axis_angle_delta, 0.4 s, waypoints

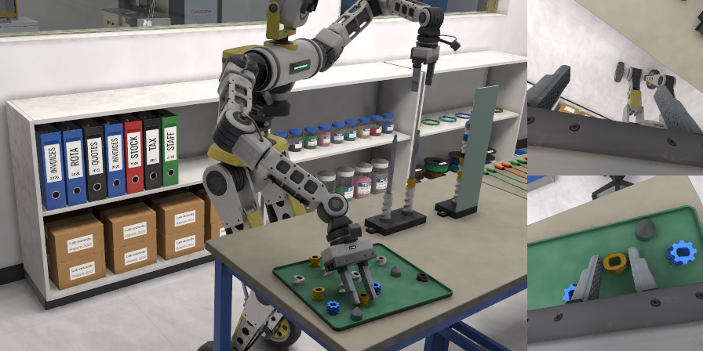R 586 -478 24, 60 -30 -74, -45 -89 0, 35. L 378 317 333, 0 0 -100, 0 -100 0, 110. Base. Camera 1030 -1572 741, -51 78 -36, 83 56 4

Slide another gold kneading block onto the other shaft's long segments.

right position: 0.0 0.0 0.7; gripper: 0.0
left position: 0.0 0.0 0.0
base: 0.0 0.0 0.0
